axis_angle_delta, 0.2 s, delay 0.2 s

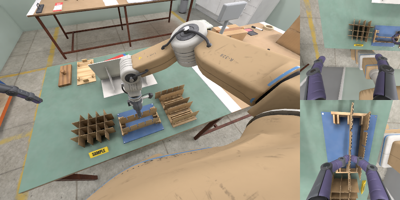R 385 -99 108, -5 0 -100, -99 9 5, 0, tips 0 -7 145, 0 7 146. L 384 257 415, 0 0 -100, 0 -100 0, 126, tips 0 75 146, 0 -74 147. Base. Head -25 55. Camera 83 -29 677, 52 -24 -82, -42 -91 0

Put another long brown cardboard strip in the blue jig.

right position: 0.0 -0.1 -0.4; rotation: 1.00 0.09 -0.04 0.1; gripper: 0.0; thumb: 0.0 1.4 -0.7; index: 0.0 -2.0 -1.1
left position: 0.0 0.0 0.0
